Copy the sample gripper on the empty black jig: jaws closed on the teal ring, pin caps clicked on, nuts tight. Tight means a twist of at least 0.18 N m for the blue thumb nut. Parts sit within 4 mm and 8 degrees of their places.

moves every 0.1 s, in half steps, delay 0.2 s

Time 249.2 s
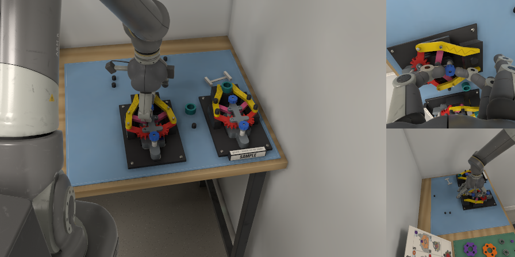C545 R482699465500600505508495600019t500477657i530604672m500519659r470607671e447560402

R502502499499552498500t500501499i500503499m500498499r500501499
R501500502502522499500t500499500i500504498m500501500r500503498
R503500500500492500500t500498500m500502500
R500500500500466500500t500497500m500503500r500502499
R500500500500434500500t500497500m500503500e528490491
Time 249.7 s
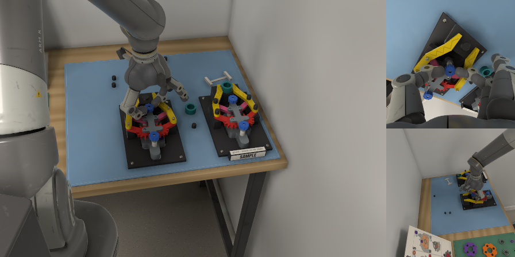C545 R482699465504600504572495569021t500476657i530600674m500520660r470602673e438562404

R500498500500410500500t500497500
R500498500500398500500
R500500500500394500500t500499500i500510495m500502500r500509495
R499500498498394501500i500515491r500514491
R497500500498396501500i500515490r500514490
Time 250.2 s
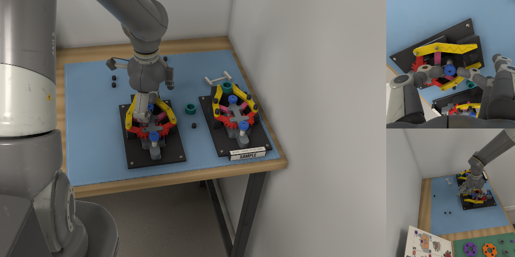C545 R482699465501600505513495599028t500472657i530602673m500523660r470604672e447559401

R498500501501394502500t500500501i500507494r500510492
R500498500501398502500t500506501i500510492m500495500r500509493e538500496
R502498499500414500500
R499500498500432500500
R500502500500456500500t500500499m500495500
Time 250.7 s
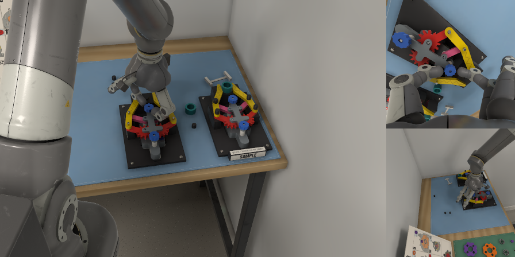C545 R482699465496600504422495563028t500473658i530619662m500524660r470622659e460558399

R500500500500478500500t500500499m500497499
R500500500500492500500t500502498i500495505m500493497r500497502
Rt500506497i500493506m500490494r500493506
Ri500493506m500490495r500491507
R500500500t500507497i500492506m500489495r500493505
